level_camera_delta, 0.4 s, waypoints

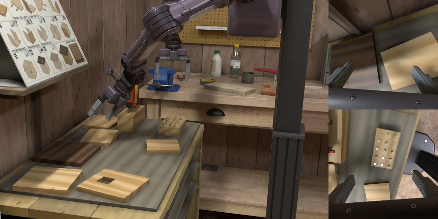R 42 347 1816, 0 100 0, 100 0 6, 110. L -232 464 1633, -62 78 1, 44 34 83, 110. Base. Camera 595, 1 26 97, 100 -2 0

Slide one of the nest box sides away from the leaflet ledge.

R500500501 L473528558513501459500 B500500500
